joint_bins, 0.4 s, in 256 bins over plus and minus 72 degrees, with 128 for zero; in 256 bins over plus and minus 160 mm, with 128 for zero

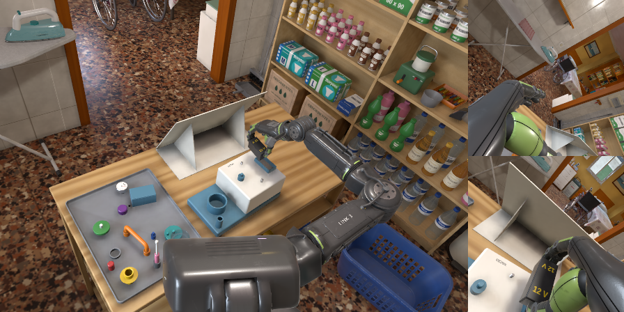R joints 68 111 -69 97 97 -44 -2, 367 -619 243, 13 -6 -99, 97 -18 14, 65, tips 15 7 125, 23 87 126, 6 87 125, -11 42 56, -22 42 51. L joints 43 58 -16 117 93 -47 91, 482 161 433, 7 -100 0, -97 -7 25, 96, tips 15 12 123, 21 -106 124, 4 -106 125, -13 -107 122, -28 -104 102. Torso joints 475. Base. Camera -40 173 1060, 37 -60 -71, -75 -65 15

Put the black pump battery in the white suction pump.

133 120 120 94 161 108 94 133 128 128 128 128 128 128 128 128 128 128 128 128 128 128 128 128 128 128 128 128 128 128 255 128 128 128 128 128 128 128 128 128 128 128 128 128 128 128 128 128 128 128
